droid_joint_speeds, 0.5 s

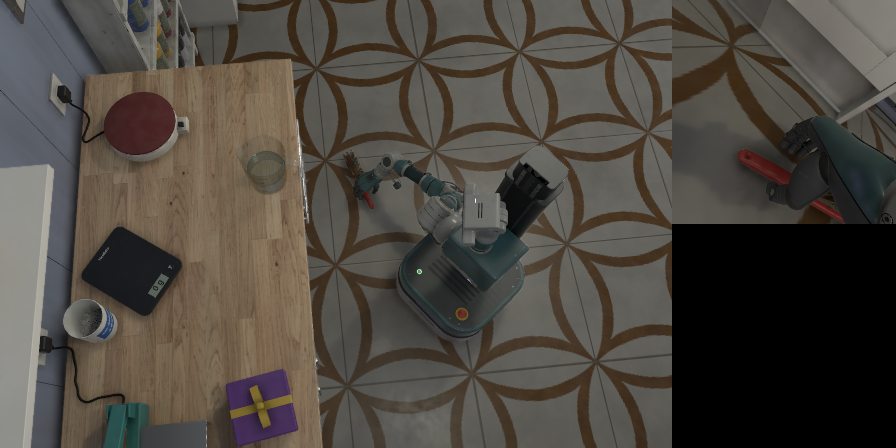R joints -36 5 77 74 80 -65 -81, -16 -535 45, 6 4 -100, 94 -34 4, 49, tips 15 16 124, 21 79 126, 4 80 125, -12 80 122, -28 81 109. Torso joints 114. Camera 760 137 2388, -23 -26 -94, -74 67 -1

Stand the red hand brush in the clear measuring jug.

[0.06, 0.04, -0.02, -0.17, 0.02, 0.04, -0.14, 0.52, 0.000, 0.001, 0.000, -0.001, -0.004, 0.000, 0.000, -0.004, -0.001, 0.000, -0.002, 0.000, 0.000, -0.002, 0.000, 0.000]
